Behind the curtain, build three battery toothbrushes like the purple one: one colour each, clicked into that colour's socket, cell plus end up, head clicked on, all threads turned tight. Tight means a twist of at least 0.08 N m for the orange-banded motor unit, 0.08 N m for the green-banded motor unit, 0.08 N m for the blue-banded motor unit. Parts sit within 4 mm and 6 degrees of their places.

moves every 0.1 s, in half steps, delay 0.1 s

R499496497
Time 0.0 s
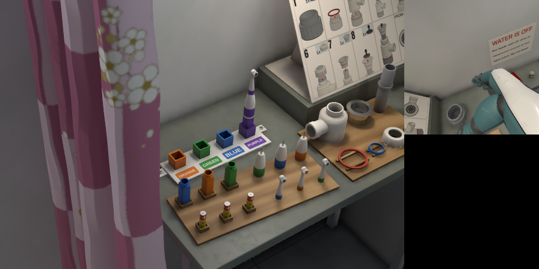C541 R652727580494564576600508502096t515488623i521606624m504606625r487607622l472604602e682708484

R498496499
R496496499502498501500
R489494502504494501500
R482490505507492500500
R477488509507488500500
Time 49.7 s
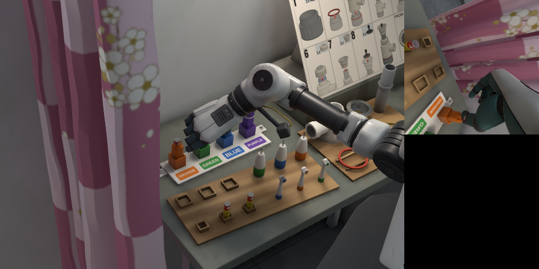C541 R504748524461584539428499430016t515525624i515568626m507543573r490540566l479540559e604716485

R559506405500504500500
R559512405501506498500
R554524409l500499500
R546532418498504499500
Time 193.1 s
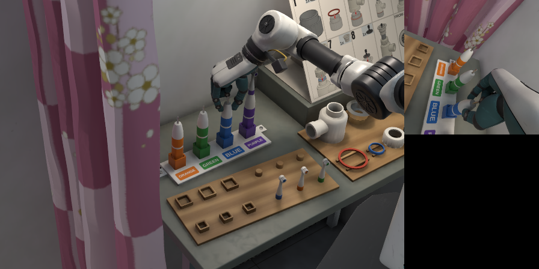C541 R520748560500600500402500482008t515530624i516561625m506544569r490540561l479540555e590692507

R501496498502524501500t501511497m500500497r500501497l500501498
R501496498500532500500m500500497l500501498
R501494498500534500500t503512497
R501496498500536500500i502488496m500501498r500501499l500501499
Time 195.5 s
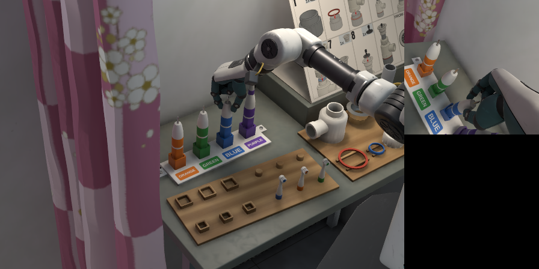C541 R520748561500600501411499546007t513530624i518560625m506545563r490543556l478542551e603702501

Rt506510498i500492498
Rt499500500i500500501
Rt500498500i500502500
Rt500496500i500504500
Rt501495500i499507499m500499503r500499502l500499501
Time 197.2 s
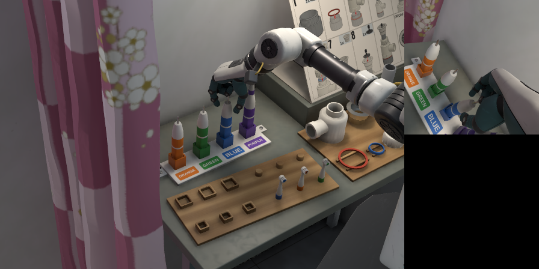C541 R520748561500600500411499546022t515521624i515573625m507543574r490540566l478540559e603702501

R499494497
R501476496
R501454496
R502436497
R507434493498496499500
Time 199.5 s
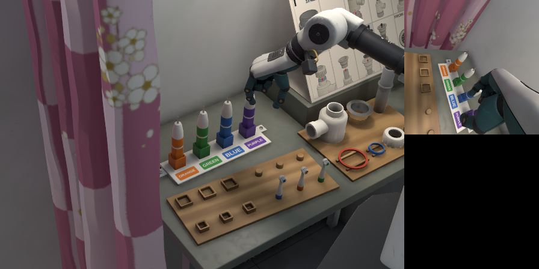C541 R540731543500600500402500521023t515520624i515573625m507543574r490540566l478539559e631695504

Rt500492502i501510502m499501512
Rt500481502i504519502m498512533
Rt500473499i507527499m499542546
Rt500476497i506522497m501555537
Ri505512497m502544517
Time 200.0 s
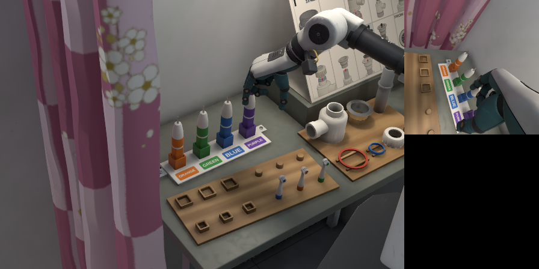C541 R540731543500600500402500521058t515502626i519593627m505557610r490540566l478539559e631695504

Ri502504499m501526502
hold
hold
Rm500502499
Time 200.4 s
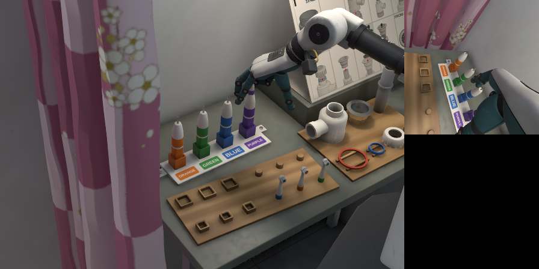C541 R540731543500600500402500521096t515488623i524605625m506604626r490540566l478539559e631695504

Rt500505501i500497501m500499500
R508498491500498500500t500516502i500486501m500489500
R521502480500494500500t500516501m500488500
R528506473500490500500t500512500i500490500m500489500
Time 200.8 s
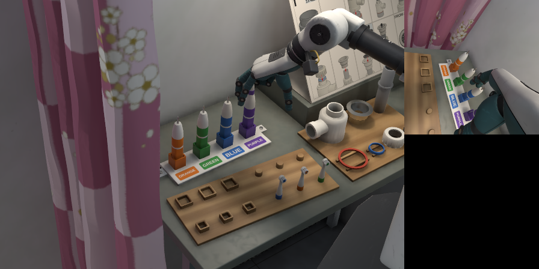C541 R541731543500600500402500521084t515498625i524595626m506599626r490540566l478539559e632694504

R530510470500490500500t500510500i500490500m500488500
R529512471500490500500t500513500i500489500m500488500
R529514471500490500500t500513500i500490500m500488500
R527516475500492500500t500511500i500489500m500488500
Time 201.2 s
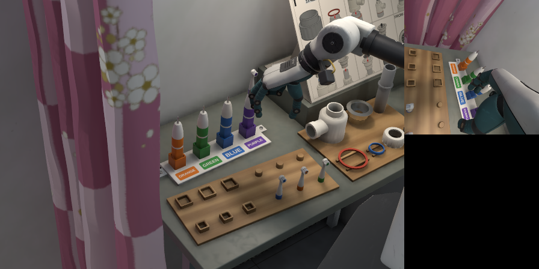C541 R547734537500600500401500514055t515513625i524582626m506584626r490540566l478539559e640690504

R525518474500492500500t500509500i500488500m500488500
R525518474500490500500t500499500i500499500m500499500
R525520474500490500500t501506499i500496499m500496499r500500498l501500499
R524522475500490500500t500501500m500498500r500500499l501500500
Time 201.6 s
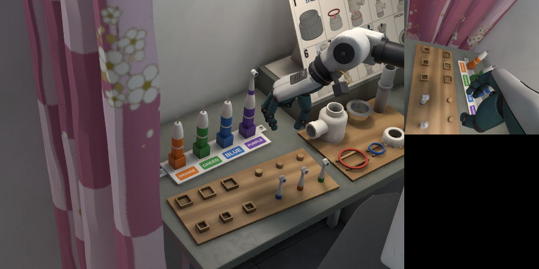C541 R552738532500600501400500507038t515521625i524573626m506574626r490540566l478539559e647686503

R524522475500492500500t501507499i500493499m500495499
R523522477500492500500t501512497i499492499m500493498r500500497l500500498
R523524477500490500500t500501500i500501500m500499500r500500501l500500501
R522528479500490500500t500504499i500499500m500497500r500501500l500499500
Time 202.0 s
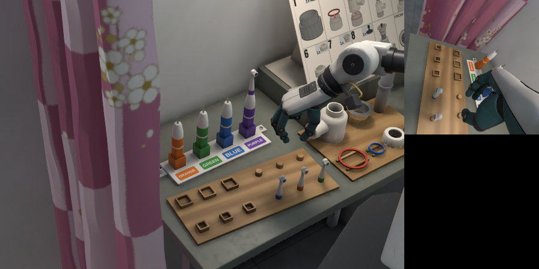C541 R557743527500600501400500501020t516531623i523565624m506567624r490540564l479540558e652682503

R521528480498490499500t499494502i501503501m500501502r500500502l500500501
R518530481498490499500m500500501l500500501
R517532482500490500500
R513534485500492500500
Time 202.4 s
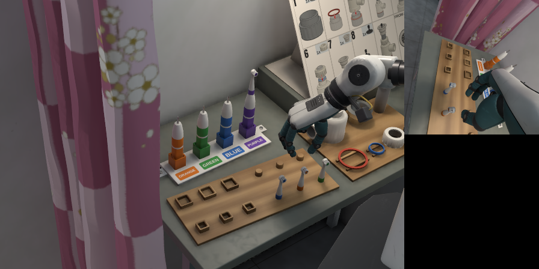C541 R561749524500600500400500494027t515526625i524568625m506568626r490540566l479539559e655682500

R508532488500492500500
R503522492500494500500
hold
hold
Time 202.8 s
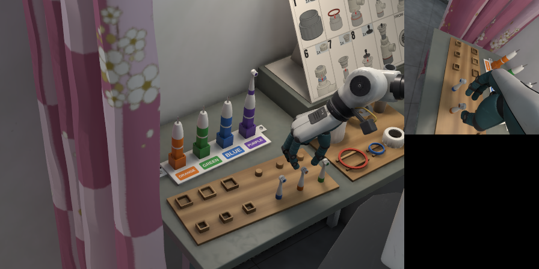C541 R563755522500600500401500489028t515525625i524568625m506568626r490540566l478539560e655687497

hold
hold
hold
R496498499
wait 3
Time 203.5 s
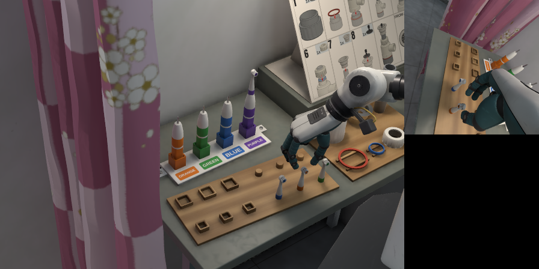C541 R563755522500600500401500489028t515525625i524568625m506568626r490540566l478539560e655688497

R499516497
R501536498
R501552498
R498556499
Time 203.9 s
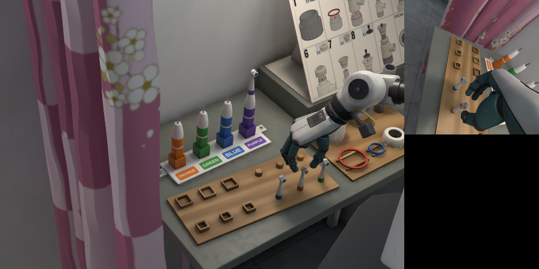C541 R563759522500600500401500489028t515525625i524568625m506568626r490540566l478539560e654691494

R497552498
R497546498
R498534499
R498526499
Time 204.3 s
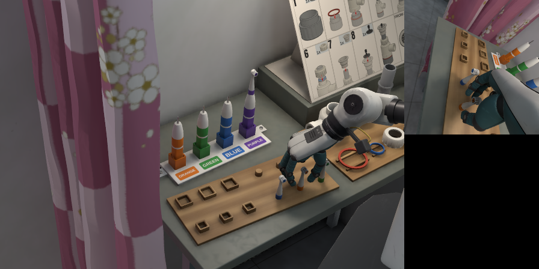C541 R563770522500600500401500489028t515525625i524568625m506568626r490540566l478539560e650701489

hold
R498504499
hold
hold
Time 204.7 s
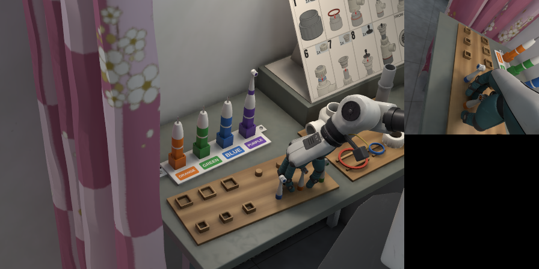C541 R563774522500600500401500489028t515525625i524568625m506568626r490540566l478539560e649703487

hold
Rt500507500i500494500m500494500
hold
R499496497t500506500i500494500m500494500
Rt500506500i500494500m500494500
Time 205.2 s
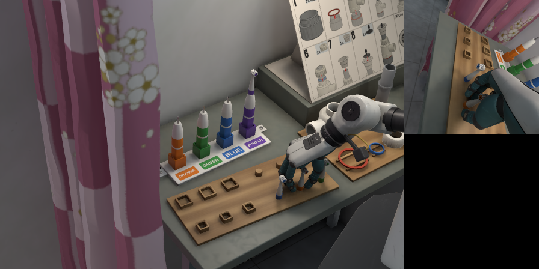C541 R563774522500600500401500489019t515530625i524564626m506564626r490540566l478539560e649703487

Rt500505500i500494500m500494500
R498498499t500506500i500494500m500494500
Rt500501499i500494499m500494499
Rt500500499i500494500m500499499
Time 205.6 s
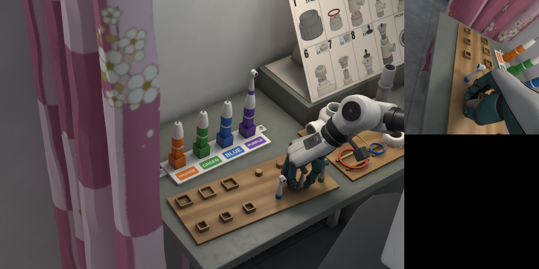C541 R563774522500600500401500489008t515535625i524557626m506557626r490540566l478539560e649703487

Rt500507498i499498499m500498498
Rt501514496i499498498m500496498r500501498l500500498
Rt502518495i498496498m500494498r500500497l501500497
Rt502514496i499496498r500500497
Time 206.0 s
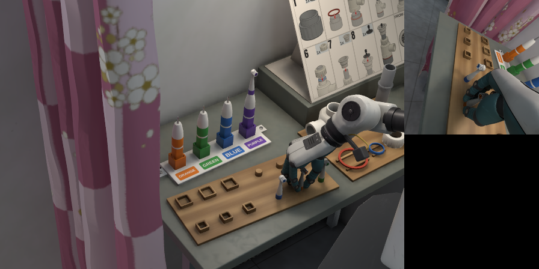C541 R563774522500600500401500489005t515535625i524555625m506556625r490540566l478539559e649703487

R498488499t501512496i498495498r500500497l501501497
R497472498i498494498r500500497
R493452503m499493497r500500497l500500498
R487434508r500500497l500500498
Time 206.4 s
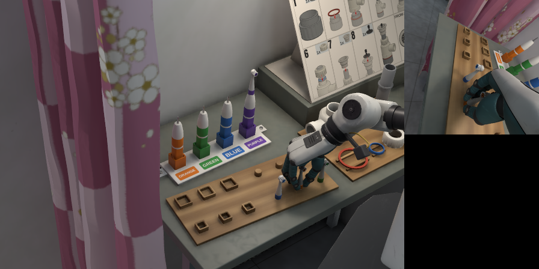C541 R563772522500600500401500489004t515537624i524556626m506556626r490540562l479540555e650702488

R477422513498498499500
R466412515r500501497l500501498
R454410515500496500500
R445412513
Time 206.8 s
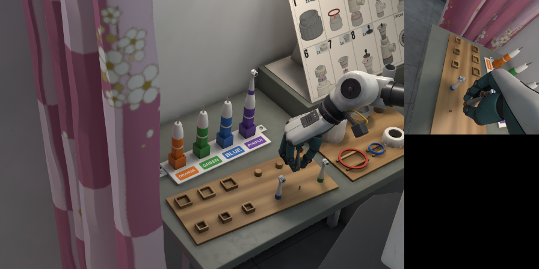C541 R559757524500600500401500488004t515537624i523556626m505556626r490540559l479540553e650695495

R433420513500496500500t501511497r500501499l500501498
R425428514
R419438513500498500500
R414444512500498500500r499501499
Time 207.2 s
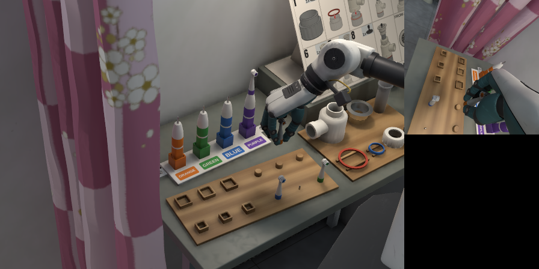C541 R547741528500600500401500486004t515537625i523556626m505556626r490541557l478542551e639697500

R408454510500496500500
R403460512
R400470512500496500500
R402476513
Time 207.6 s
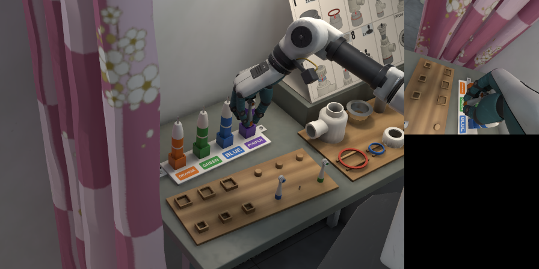C541 R528732531500600499401500484004t515537625i523556626m505556626r490542556l478542551e616703501

R402486513502498501500t500513496i499493498r500501500
R401494515502498501500t500515495i499492497m500492496
R404504517502496501500
R409514520t501515495
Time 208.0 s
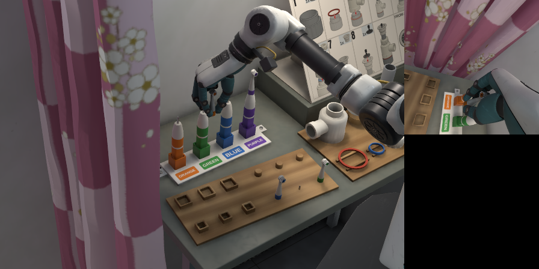C541 R508730535500600499402500482004t515537625i524555626m505556626r490543556l478542551e592701500

R425524522502498501500
R448526520
R475520515
R493510507
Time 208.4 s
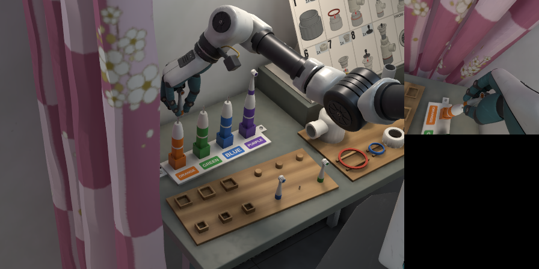C541 R492734539500600499402500480003t514537625i524555625m506556626r490543556l478542551e576693499

hold
hold
hold
hold
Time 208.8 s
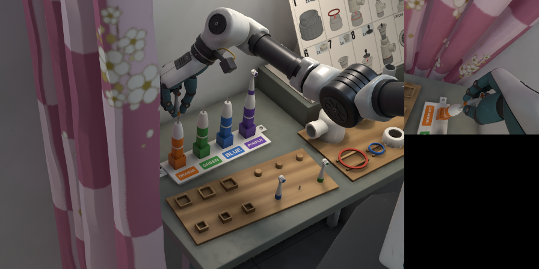C541 R491736541500600499402500480003t514537625i524555625m506556626r490543556l478542551e574692500

hold
R502496497
R503496495
hold
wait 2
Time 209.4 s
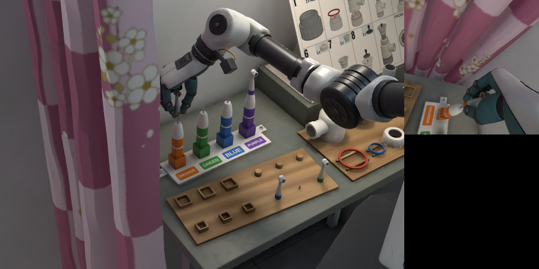C541 R491736540500600499402500480003t514537625i524555625m506556626r490543556l478542551e575692499

R504500498502500504500
R504504498503500507500
R505514496
R502518497
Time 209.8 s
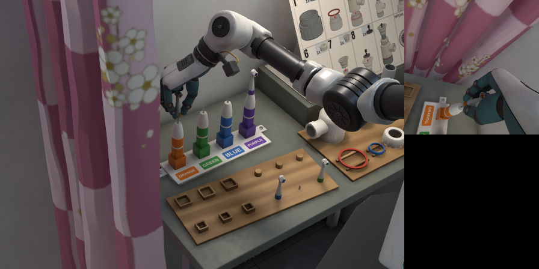C541 R492737541497600501402497480003t514537625i524555625m506556626r490543556l478542551e576693499

R501518496502500501500
R501514496
R502516494
R503518495501500498500
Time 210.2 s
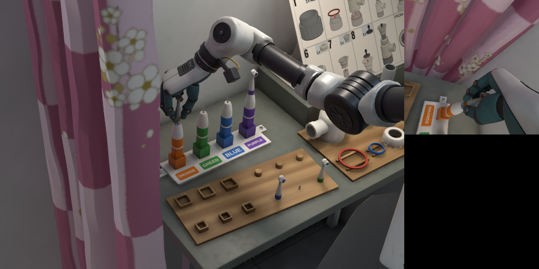C541 R492740541496600501402496480003t514537625i524555625m506555625r490543556l478542551e577695498

R502514497
hold
hold
R502502497t502512496i498495498m500494497
R502496497t501504499i499498499m500498499
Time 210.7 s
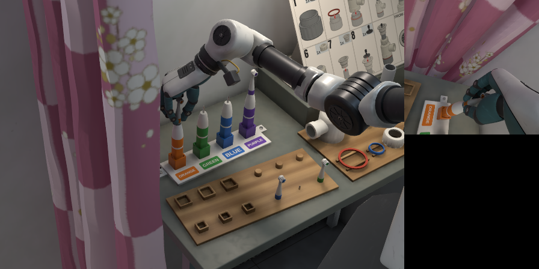C541 R492741540496600502402496480003t514537625i524554625m506555625r490543556l478542551e576695498

Rt500499500i500501500m500501500
R501494498t500497500i500503500m500503500
R502476497t500495500i500505500m500505500
R502454497t500488500i501513500m500513500r500498503l500499504
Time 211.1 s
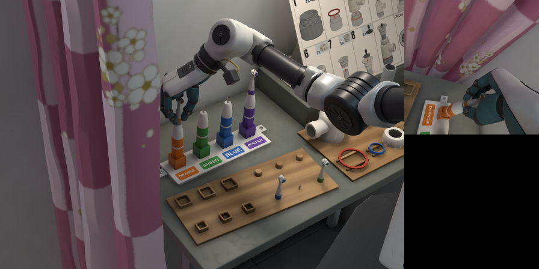C541 R492741540497600502402497480007t514534625i524556625m506557625r490543556l478542551e577695498

R501438496t500491500i500512500m500511500r500497504l500499503
R501434496t500495499i500507500m500506500r500498507l501498505
R499432497l500500503
R507434497r500500504l500501503
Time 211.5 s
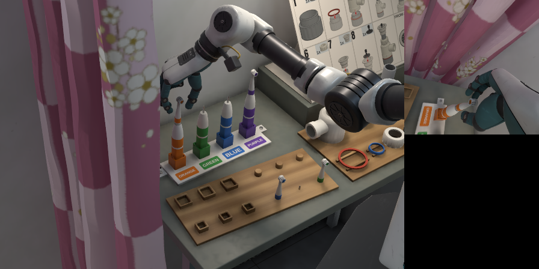C541 R492731540497600502402497480029t514525625i524569625m506569625r490540561l478540554e577694499

R535448495m501500500l500500502
R569466491498502499500r500500502
R597490486
R608508484499504497500l501500501
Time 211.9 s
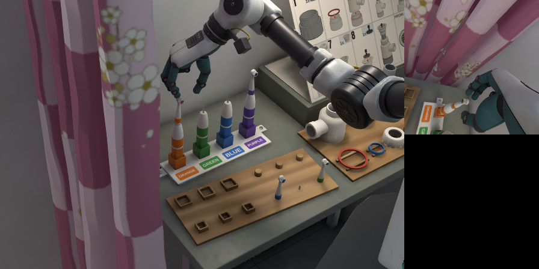C541 R498721540497600502402497481029t515525624i524569625m506569625r490540565l478540558e583694502

R611524483
R609530485498504499500l500500501
R609534485l500499501
R608534484498502499500
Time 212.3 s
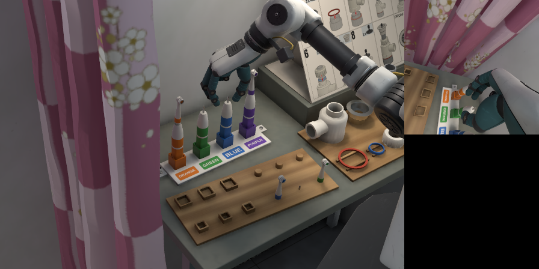C541 R520725537498600502401498483029t515525624i524569625m507569625r490540566l479540559e606701503

R605536484499502497500
R607540485498504496500
R604544486
R602546485498502499500
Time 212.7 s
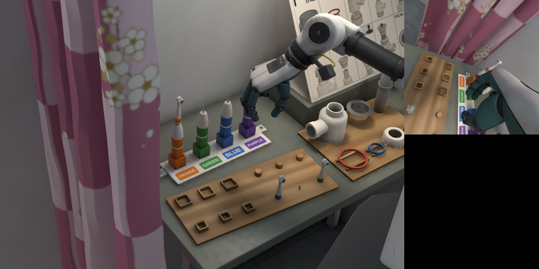C541 R542733534499600501401499485029t515525624i524569625m507569625r490540566l478539559e633696503

R595546487498502499500
R590546488499504497500
R584550489
R578554488
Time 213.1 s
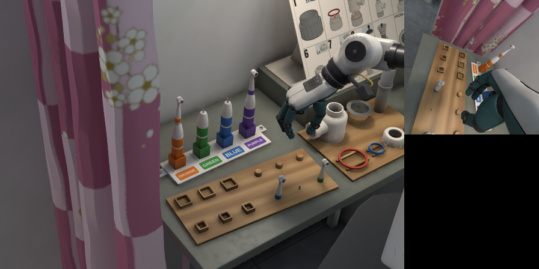C541 R562742531500600500401500487029t515525624i524569625m507569625r490540566l478539559e654678503

R564554490498502499500
R546550493498504499500
R523532494
R508514496
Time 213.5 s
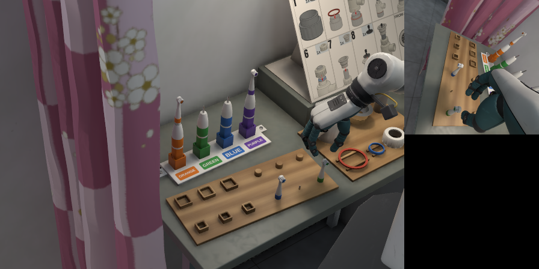C541 R575753529500600500401500489029t515525624i524569625m507569625r490540566l478539559e660668504

hold
hold
hold
R498496499
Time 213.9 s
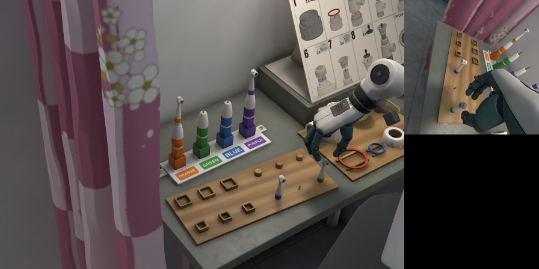C541 R576755529500600500401500489029t515525624i524569625m507569625r490540566l478539559e660670502

R498500499
R497518501
R496538499
R496552499
R497554498
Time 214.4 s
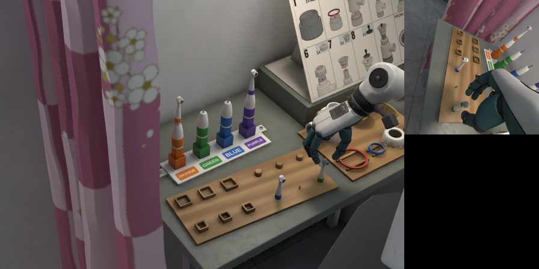C541 R576759529500600500401500489029t515525624i524569625m507569625r490540566l478539559e660678499

R497550498503500499500
R497544498
R498534499
R498526499500500500500
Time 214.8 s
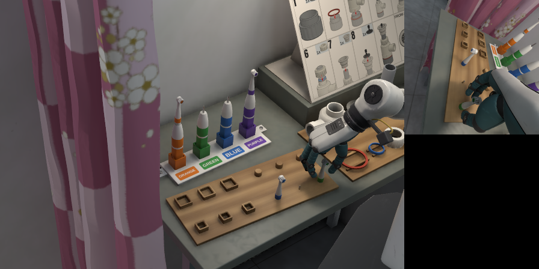C541 R576770529500600500401501489029t515525624i524569625m507569625r490540566l478539559e657692492

hold
R498502499
hold
hold
hold
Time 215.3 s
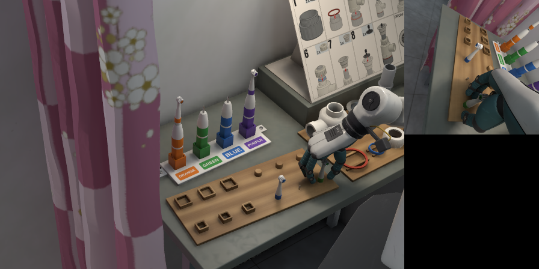C541 R576774529500600500401500489029t515525624i524569625m507569625r490540566l478539559e655695490

hold
hold
R496498499
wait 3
Rt500504500i500495500m500495500
hold
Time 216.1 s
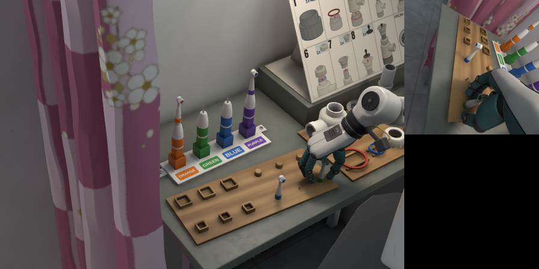C541 R576774529500600500401500489028t515525624i524569625m507569625r490540566l478539559e655696490

Ri500495500m500495500
Rt500503500i500495500m500495500
Rt500503500i500495500m500495500
Rt500503501i500495500m500494500
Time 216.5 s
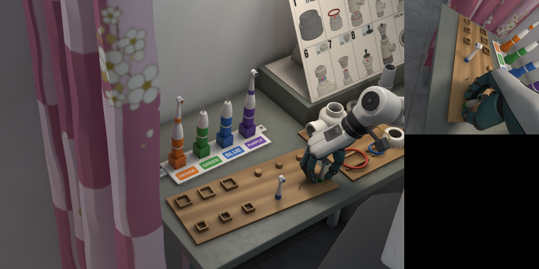C541 R576774529500600500401500489017t515530624i524562626m507561626r490540566l478539559e655696490

Rt500503500i500494500m500494500
Rt500504500i500494500m500494500
Rt500505500i499494500m500494500
Rt500501499i499498499m500499499
